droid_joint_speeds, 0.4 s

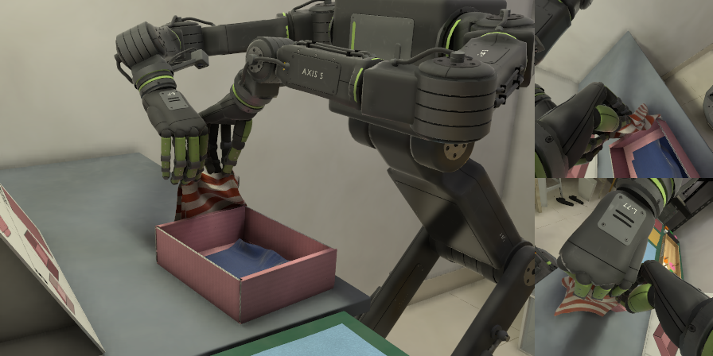R joints 82 27 -80 84 109 -67 -44, 479 -10 140, -4 2 -100, -11 99 2, 0, tips 16 38 124, 25 49 125, 5 49 126, -12 47 122, -28 49 109. L joints 83 31 -85 113 80 -54 -3, 402 -30 137, 12 -2 -99, -10 99 -3, 0, tips 13 -39 125, 22 -50 125, 5 -50 127, -12 -47 122, -27 -49 109. Torso joints 371. Base. Camera 888 835 438, -53 -79 -31, -84 54 3

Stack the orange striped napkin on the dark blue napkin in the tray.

[0.00, -0.15, 0.02, -0.24, 0.01, -0.04, -0.09, 1.00, 0.000, 0.000, 0.000, 0.000, 0.000, 0.000, 0.000, 0.000, 0.000, 0.000, 0.000, 0.000, 0.000, 0.000, 0.000, -0.02, 0.06, 0.03, -0.11, 0.12, 0.01, -0.22, 1.00, 0.000, 0.000, 0.000, 0.000, 0.000, 0.000, 0.000, 0.000, 0.000, 0.000, 0.000, 0.000, 0.000, 0.000, 0.000, 0.000, 0.000, 0.000, 0.000]
